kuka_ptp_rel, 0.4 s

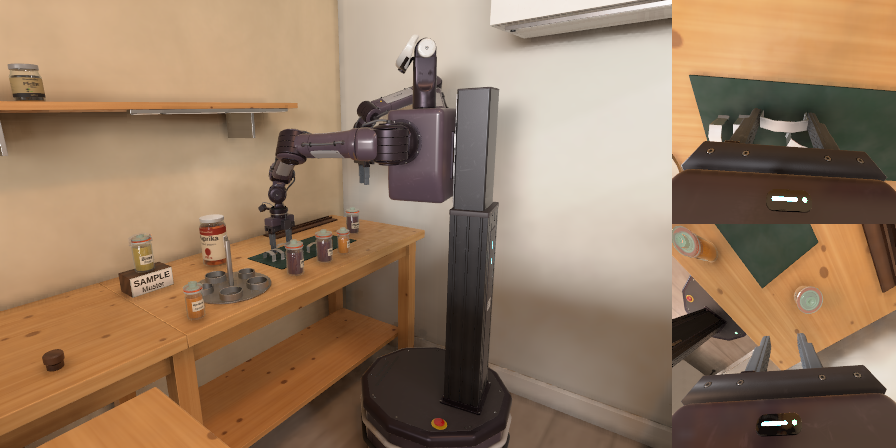R joints -27 131 35 127 -68 28 105, 390 -254 235, 0 -1 -100, 76 -65 0, 38. L joints 91 9 -118 60 -66 14 133, 578 84 22, -1 0 -100, -19 -98 0, 66. Torso joints 620. Base. Camera -374 1272 494, 50 -83 -25, -86 -50 -3

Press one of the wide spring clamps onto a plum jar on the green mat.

R: PTP_REL {A1 0.07, A2 -0.04, A3 0.01, A4 0.08, A5 -0.03, A6 0.00, A7 0.04}
L: PTP_REL {A1 1.92, A2 1.20, A3 1.18, A4 2.22, A5 -1.75, A6 0.11, A7 0.38}
L: GRIP(56.9)
